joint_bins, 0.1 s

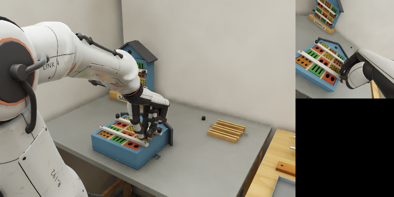R joints -33 -25 137 -33 40 26, 426 200 942, 0 0 -100, 98 20 0, 5, tips 22 52 176, 34 77 178, 9 80 178, -14 60 80, -31 59 72. Torso joints 392. Base. Camera -73 -354 1384, 63 67 -39, 73 -69 -2

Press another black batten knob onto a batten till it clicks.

128 128 128 128 128 128 0 128 128 128 128 128 128 128 128 128 128 128 128 128 128 128 128 128 128 128
